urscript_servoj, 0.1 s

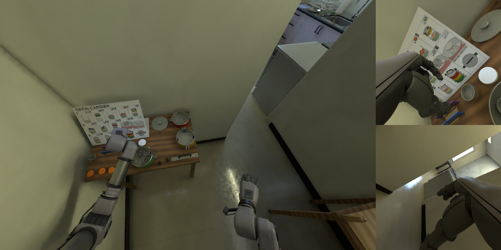R joints -29 12 132 159 53 -170, 362 -267 156, 25 -40 -88, 96 2 27, 96, tips 15 -12 123, 26 105 124, 5 106 125, -16 106 122, -40 102 103. L joints 3 20 99 -13 -70 19, 485 476 178, -5 36 -93, -94 -34 -8, 31, tips 15 -14 124, 23 -78 126, 5 -43 74, -11 -40 66, -27 -37 59. Torso joints 587. Base. Head 12 58. Camera 228 14 886, 53 11 -84, 21 -98 0
servoj([-0.4997, 0.2177, 2.3013, 2.7821, 0.9333, -2.9684]) # right
rq_move(0) # right
set_thumb([0.015, -0.012, 0.123]) # right
set_index([0.026, 0.105, 0.124]) # right
set_middle([0.005, 0.106, 0.125]) # right
set_ring([-0.016, 0.106, 0.122]) # right
set_little([-0.040, 0.102, 0.103]) # right
servoj([0.0516, 0.3428, 1.7354, -0.2328, -1.2178, 0.3372]) # left
rq_move(171) # left
set_thumb([0.015, -0.014, 0.124]) # left
set_index([0.023, -0.078, 0.126]) # left
set_middle([0.005, -0.043, 0.074]) # left
set_ring([-0.011, -0.040, 0.066]) # left
set_little([-0.027, -0.037, 0.059]) # left
set_torso([0.587])
set_base([0.000, 0.000, 0.0000])
set_head([0.2065, 1.0037])

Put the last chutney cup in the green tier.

servoj([-0.4999, 0.2158, 2.3013, 2.7819, 0.9335, -2.9699]) # right
servoj([0.1157, 0.4101, 1.5972, -0.2834, -1.3043, 0.5541]) # left
set_index([0.023, -0.079, 0.126]) # left
set_ring([-0.012, -0.040, 0.065]) # left
